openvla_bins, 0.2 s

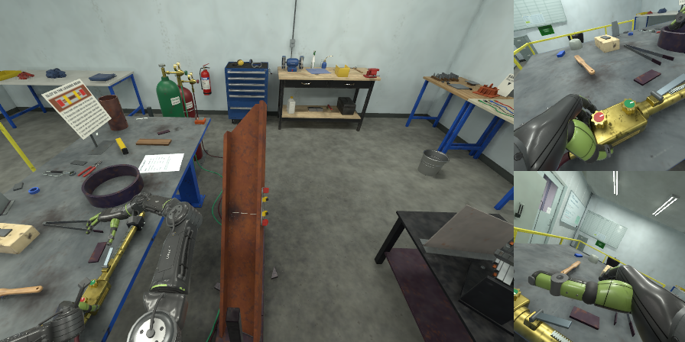R -631 259 920, -47 84 27, -86 -36 -36, 78, tips 115 6 67, 21 100 125, 4 99 125, -12 100 122, -29 100 105. L -612 486 804, 4 43 90, 99 7 -8, 39, tips 15 -12 125, 15 -86 125, 7 -45 63, -10 -43 56, -22 -42 51. Base. Camera 1812, 0 -79 -61

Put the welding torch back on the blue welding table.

128 128 128 128 128 128 207 128 128 128 128 128 128 128 128 128 128 128 128 128 128 128 128 131 130 130 127 129 63 128 128 128 128 128 128 128 128 128 128 128 128 128 128 128 128 128 128
